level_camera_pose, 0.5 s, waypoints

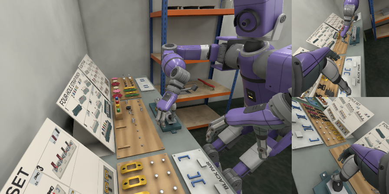R 85 418 571, 1 100 0, -73 0 -69, 48, tips 23 12 124, 24 75 125, 7 75 125, -10 40 66. L 227 292 294, 0 100 1, 75 1 -66, 96, tips 15 12 123, 21 -106 124, 4 -106 125, -13 -107 122. Base. Camera 478, -1 45 89, 100 3 0
R521605393501600500427500431048t500500500i500500500m500500500r500500500 L557573323500600501575501434096t500500500i500500500m500500500r500500500 B500500500

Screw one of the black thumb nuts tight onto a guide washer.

R522605401500600500427500432040t490507499r500501500
